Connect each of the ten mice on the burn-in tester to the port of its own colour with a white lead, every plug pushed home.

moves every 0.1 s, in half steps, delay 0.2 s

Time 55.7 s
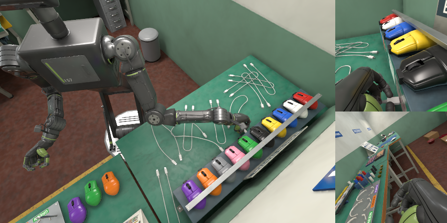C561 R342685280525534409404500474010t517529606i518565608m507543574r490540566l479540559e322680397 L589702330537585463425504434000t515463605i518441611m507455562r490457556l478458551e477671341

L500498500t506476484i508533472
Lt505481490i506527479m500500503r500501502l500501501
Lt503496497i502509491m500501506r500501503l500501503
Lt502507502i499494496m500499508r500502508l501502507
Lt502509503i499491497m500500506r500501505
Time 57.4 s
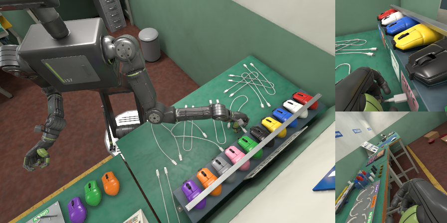C561 R342685280525534409404500474010t517529606i518565608m507543574r490540566l479540559e322680397 L588705333533585459421500438013t518473606i517433607m507457574r490459566l478461560e476673345

L500492500t500496500i501504500
L500490500
Lt500496500i501504500
L497494500i500504500
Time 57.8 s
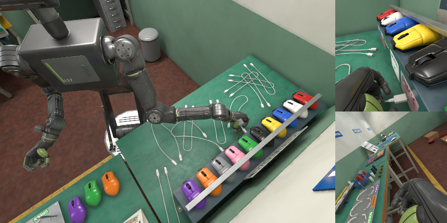C561 R342685280525534409404500474010t517529606i518565608m507543574r490540566l479540559e322680397 L588704333533585459421501438011t518471606i518435607m507457574r490459566l478461560e477674345

Lt500498500i500504500
Lt500498500i500504500
Lt500497500i501504500
Lt500497500i501504500
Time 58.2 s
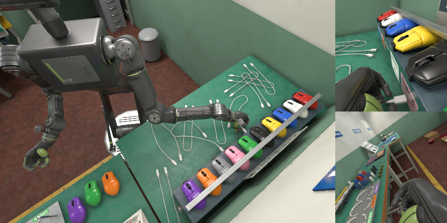C561 R342685280525534409404500474010t517529606i518565608m507543574r490540566l479540559e322680397 L588703333533585459421501438006t518468606i518439607m507457574r490459566l478461560e477673345

Lt500497500i500504500
Lt500497500i500504500
Lt500499498i500503498
Lt501492495i502508495m500500498r500500498l501500498
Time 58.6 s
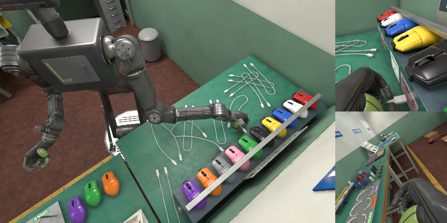C561 R342685280525534409404500474010t517529606i518565608m507543574r490540566l479540559e322680397 L588703333533585459421501438000t518465607i519443608m507457574r490459566l478461560e477673345

Lt501489493i502511493m500500497r500500497
Li502510494m500500497l501500497
L497498497t501487493i501512493m500500497r500500497
L495500493t502487493i499511493m500500497r500500497l501500497
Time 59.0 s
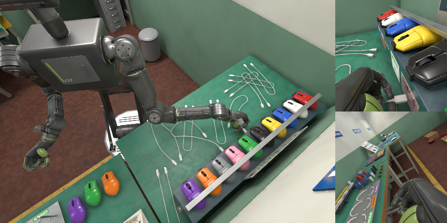C561 R342685280525534409404500474010t517529606i518565608m507543574r490540566l479540559e322680397 L588704333533585459421501438000t518464606i522446607m507456572r490459564l479461558e477673345

L498500487500498500500t502486492i499512493m500500497
L504498487500496500500t502489494i501510495m500500497r500500497l500500498
L505498486499496499500t502488494i502511494m500500497l500500498
L508500485499496499500t502486493i502512493m500500497r500499497l500500498
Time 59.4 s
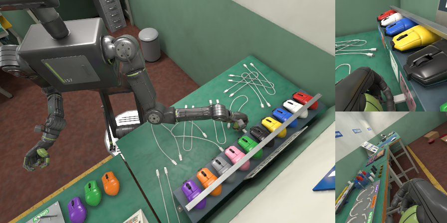C561 R342685280525534409404500474010t517529606i518565608m507543574r490540566l479540559e322680397 L588704332533585460422501437000t517460604i520449605m507456568r490460561l479461555e476673344

L505502488t503486492i502512492m500500497l500499498
Lt503486492i502513492r500499498l500499498
L499504501501502501500t503486492m500499498
L495504506501504501500r499499499l500499499
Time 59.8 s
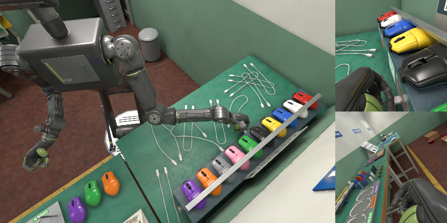C561 R342685280525534409404500474010t517529606i518565608m507543574r490540566l479540559e322680397 L589703330535585460424501436000t517459604i520450606m507456565r490459558l479460553e477672342

L495504506t503485491m500499499r499499499
Li503514491l500499499
L499498501500500500500t502488493i502511493m500499498r500499498l500499499
Lt502493496i501506496m500499497r500499498l500499498
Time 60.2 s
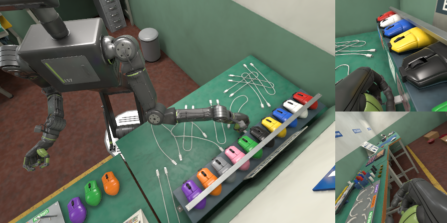C561 R342685280525534409404500474010t517529606i518565608m507543574r490540566l479540559e322680397 L589703331534585460422501437000t517460605i520450606m507455563r490458556l478459551e477672343

Lt501497499i500502499r500499498
Lt501500500i500500501m499500500r500499499
Lm500501504r500500502l501501502
Li501500500m500501505r500501504l501501504
L499500499m500501505r500501504l501501504
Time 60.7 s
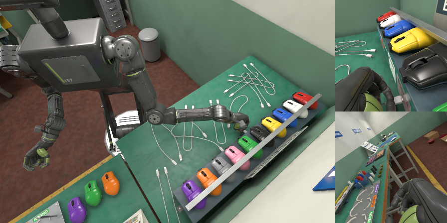C561 R342685280525534409404500474010t517529606i518565608m507543574r490540566l479540559e322680397 L589703331534585460422501437000t517460605i519449607m506454560r490457554l478458549e477672343

Lt501497498i501503497m500501504r500501502l500500501
Lt501499499i500500499m500501504r500500502l501501502
Lt500506502i498492501m500501505l501502503
Lt500512503i497486501m500500506r500502507l500501503
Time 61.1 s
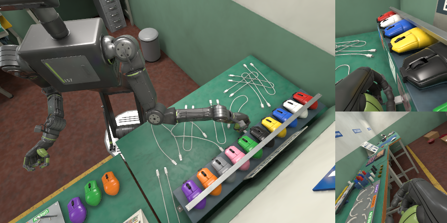C561 R342685280525534409404500474010t517529606i518565608m507543574r490540566l479540559e322680397 L589703331534585460422501437000t517460605i520449607m506456566r490458558l478459553e477672343

Lt500513502i498486501m500500506
Lt499513502i498490500m500500502l500500502
Lt500504500m500500501r500500502
Li499499500l500500502
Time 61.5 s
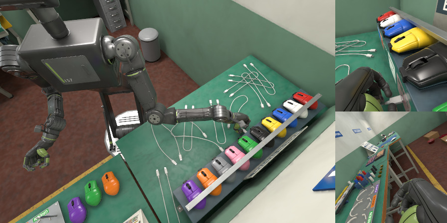C561 R342685280525534409404500474010t517529606i518565608m507543574r490540566l479540559e322680397 L589703331533585460422501437007t518469607i518437607m506457573r490460564l478460556e477672343

Lm500500501l500500502
L496500507500502500500
L494508513499504501500t500499500i500501500
L494508513l501500501
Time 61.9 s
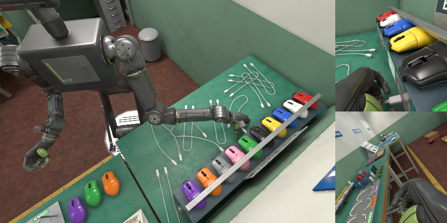C561 R342685280525534409404500474010t517529606i518565608m507543574r490540566l479540559e322680397 L589703331533585460422501437014t518473607i517433608m506457574r490460566l478461558e477672343

hold
hold
hold
hold
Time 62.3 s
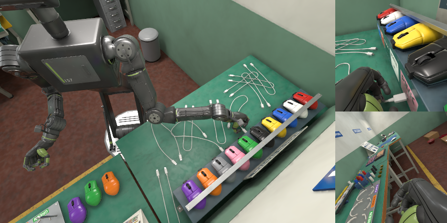C561 R342685280525534409404500474010t517529606i518565608m507543574r490540566l479540559e322680397 L588705333532585459421500438013t518473607i517433608m506457574r490460566l479461560e476673345

hold
L499496499
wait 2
L499498501t500497499i500503500
Lt500496499i501505500
Lt500496500
Lt500497500i501505500
Li500505500
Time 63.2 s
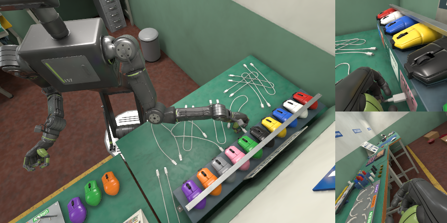C561 R342685280525534409404500474010t517529606i518565608m507543574r490540566l479540559e322680397 L588705332532585459421500438008t518470606i518437608m506457574r490460566l479461560e476673345

Lt500498500i500505500
Lt500498500i500505500
Lt500497500i501505500
Lt500497500i500499500
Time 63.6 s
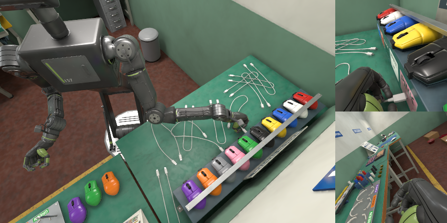C561 R342685280525534409404500474010t517529606i518565608m507543574r490540566l479540559e322680397 L588705333532585459421500438003t518467606i518442608m506457574r490460566l479461560e477673345

Lt500501500i500501500
Lt500495497i501507496m500500498r500500499l500500499
Lt501489493i502513492m500500497r500500497l500500497
Lt502484490i504516489m500500497
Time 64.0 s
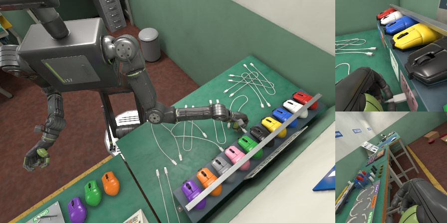C561 R342685280525534409404500474010t517529606i518565608m507543574r490540566l479540559e322680397 L588705333532585459421500438000t518465607i519443608m506457574r490460566l479461560e477673345

Lm500500497r500500497
L496496496t502483490i500517488m500500497r500500497l501499498
L494496497i503517489m500500497l501499498
L497496492500498500500m500500497r500500497l501499498
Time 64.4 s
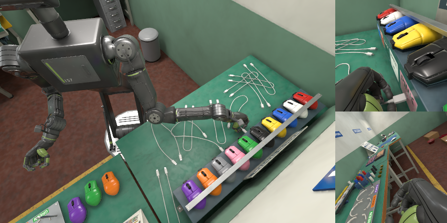C561 R342685280525534409404500474010t517529606i518565608m507543574r490540566l479540559e322680397 L588705332532585459421500438000t517466606i518444608m506457570r490460563l479460557e477673345

L502496486500496500500m500500497r500500497l500500498
L505496483499496499500
L507494480m500500497r500499497l500500498
L507496480
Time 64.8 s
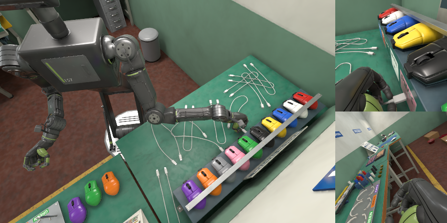C561 R342685280525534409404500474010t517529606i518565608m507543574r490540566l479540559e322680397 L588705332533586460423500436000t517465607i518444608m507457567r490460559l479460554e476673343

L505496486500500500500
L504496490501502499500t503484491m500499498r499499499l500499499
L501494496501506499500
L498494496
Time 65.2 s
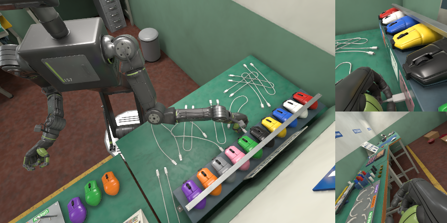C561 R342685280525533409404500474010t517529606i518565608m507543574r490540566l479540559e321680397 L588705332533585460424500436000t517464606i519445607m507457564r490459557l479459552e477672343

Li503516490r500499499l500499499
hold
hold
L500498494
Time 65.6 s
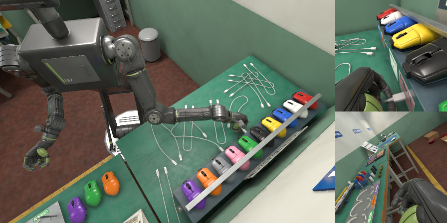C561 R342685280525534409404500474010t517529606i518565608m507543574r490540566l479540559e322680397 L588704332533585459422500437000t518464606i519446607m507456563r490458556l478458551e476673343

L498498496t502484490i503516490m500499500r500499500
L497498497t501489493i502510493m500500502r500500501l500501501
Lt500499499i500499498m500502507r500501506l501502505
Lt500506501i499490500m500502509
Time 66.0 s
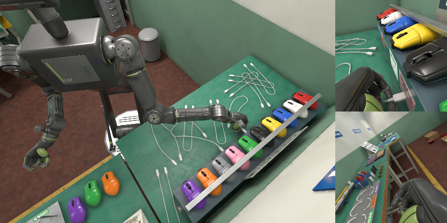C561 R342685280525534409404500474010t517529606i518565608m507543574r490540566l479540559e322680397 L588705332533585459422500438000t518464606i519446607m507455563r490458556l478458551e476673344

Lt499508502i498489501m500500505r500502508l500501504
L499496499t499508501i498490501m500500503r500501505
Lt499503499i499496500m500500502r500501503l500500502
Li500499500m500500504r500500502
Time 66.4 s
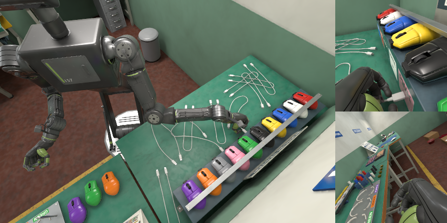C561 R342685280525534409404500474010t517529606i518565608m507543574r490540566l479540559e322680397 L587705331533585459422500438008t518469607i518437608m507457571r490460564l478460556e476673344

L499496501i500501500r500500501l500500502
L497488503
L493478507i500501500
L483468522l501501501
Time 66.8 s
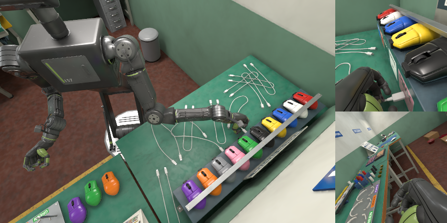C561 R342685280525534409404500474010t517529606i518565608m507543574r490540566l479540559e322680397 L587704332533585459422500438010t517471606i517434608m507457574r490460566l478460558e476673344

L470462540l501501501
L459462557500508500500
L455470562499520501500
L466480547500540503500
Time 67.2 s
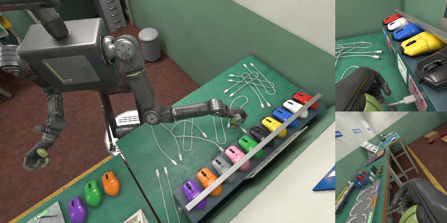C561 R342685280525534409404500474010t517529606i518565608m507543574r490540566l479540559e322680397 L583698338533585459421500438010t517471606i517435608m507457574r490460566l479461559e473674344

L479490527501556501500
L488496516501564501500
L492498509501564501500
L492500506501564501500
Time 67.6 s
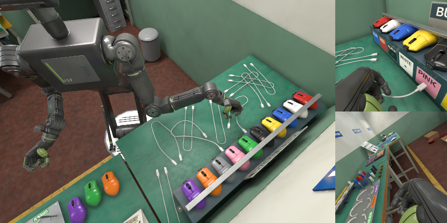C561 R342685280525534409404500474010t517529606i518565608m507543574r490540566l479540559e322680397 L576694346517586451405501467010t517471606i517435608m507457574r490460566l479461559e472681358

L492506506501562501500
L493528505501550501500
L495548503501534501500
L496548502500516500500
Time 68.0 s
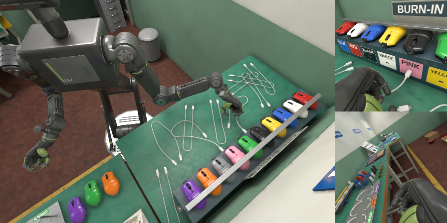C561 R342685280525534409404500474010t517529606i518565608m507543574r490540566l479540559e322680397 L573695347496587450400500509010t517471606i517435608m507457574r490460566l479461559e481682375

L499536499
L497518497500500500500
hold
hold
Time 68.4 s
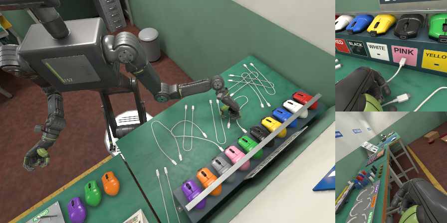C561 R342685280525534409404500474010t517529606i518565608m507543574r490540566l479540559e321680397 L573705348488587452403500525010t517471606i517435608m507457574r490460566l479461559e482682380

L502508489500500500500t500502500i500498500
L506516476500502500500
L506520473i500499500
L504520477500502500500
L502520486
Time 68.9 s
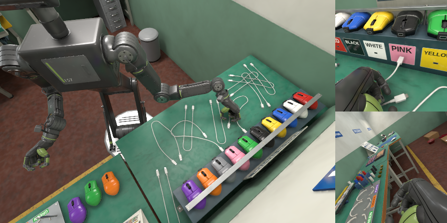C561 R342685280525534409404500474010t517529606i518565608m507543574r490540566l479540559e321680397 L573708345487587452403500526012t517472606i517434608m507457574r490460566l479461559e483682379

L500516494
L497510500
hold
Lt500500501
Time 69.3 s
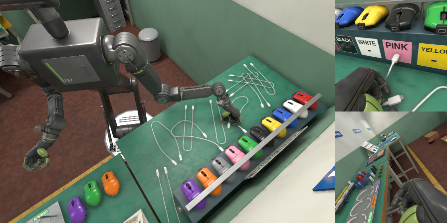C561 R342685280525534409404500474010t517529606i518565608m507543574r490540566l479540559e321680397 L574712342487587452404500527013t517473606i517434608m507457574r490460566l479461559e483681378

hold
Lt500496501i500505501
Li500505500
Lt500495500
Li501505500
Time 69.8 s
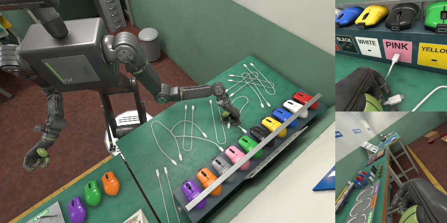C561 R342685280525534409404500474010t517529606i518565608m507543574r490540566l479540559e322680397 L574712342487587452404500527010t518471607i518436608m507457574r490460566l479461559e483681378

Li500505500
hold
Lt499497500i500505500
Lt499499499i500502499
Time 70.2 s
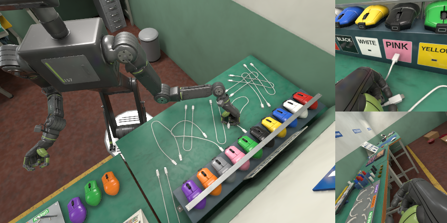C561 R342685280525534409404500474010t517529606i518565608m507543574r490540566l479540559e322680397 L574712342487587452404500527004t518468606i518441608m507457574r490460566l479461559e483681378

Lt500493497i501507497m500500497r500499498l500500498
Lt501487494i503512493r500500497
Lt501486493i503513492m500500497l501500497
Lt501486493i501513492m500500497r500500497
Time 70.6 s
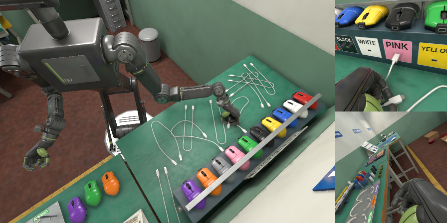C561 R342685280525534409404500474010t517529606i518565608m507543574r490540566l479540559e322680397 L574712342487587452404500527002t518467606i519443607m507457573r490460565l479461558e483681378

Li498513492m500500497r500500497l501499498
Li502514492m500500497r500500497l500500498
Lm500500497r500500497l500500498
L499502501
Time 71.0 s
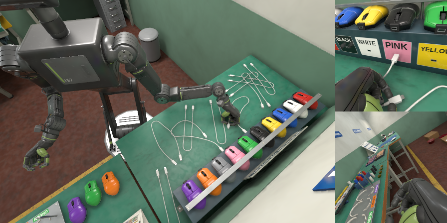C561 R342685280525534409404500474010t517529606i518565608m507543574r490540566l479540559e322680397 L574712342487587452404500527002t517466606i518443608m507457569r490460562l479460556e483681378

L499492501t502486492i503515491m500500497r500499497l500499498
L494476500500498500500
L477454498500488500500t502487493i503513492m500500497r500499498l500499498e473508482
L453440498500474500500t501492496i501509495r499499498l500499498
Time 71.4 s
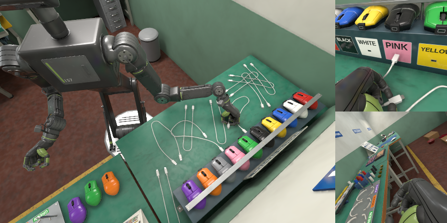C561 R342685280525534409404500474010t517529606i518565608m507543574r490540566l479540559e322680397 L574711342487587452404500527002t518466606i519443609m507456566r491460559l479460553e483681378

L426440496499460499500m500499498
L409446488497448500500t501491496i502510495r499499499l500499499
L408446468497440500500t501489495i502511494m500499499r500498499e381502420
L419444446497436500500t501488494i503513493e391490427
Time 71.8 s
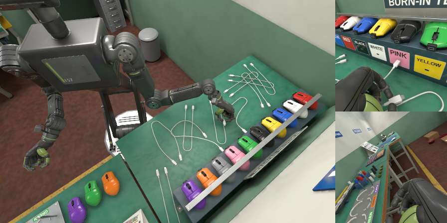C561 R342685280525534409404500474010t517529606i518565608m507543574r490540566l479540559e321680397 L563700342499586450400500503002t518466606i518443609m507456563r490459556l478459551e471684372

L439446424499438499500t501487493i503514491e420480436
L460452410497444497500t502485492i504515490e451476440
L482468412497458497500i503515490e488482454
L500484422499470499500e514490472
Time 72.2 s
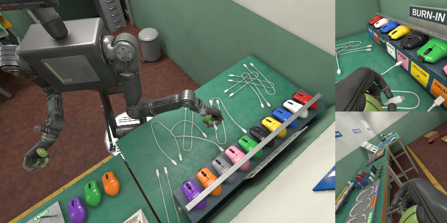C561 R342685280525534409403500474010t517529606i518565608m507543574r490540566l479540559e322680397 L548688329522585453409500458002t517466607i518443609m507455563r490457556l478458551e449683356

L513498444499484499500e531498493
L517508467e533504508
L512506487e523504510
L504500496t502490495i501511493e509502505
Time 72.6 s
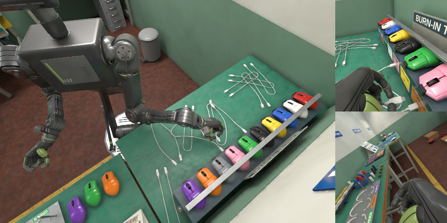C561 R342685280525534409404500474010t517529606i518565608m507543574r490540566l479540559e322681397 L549686315532585457419500441002t517466606i520443609m507455563r490457556l478458551e450680350

Lt501494497i500508495
hold
hold
hold
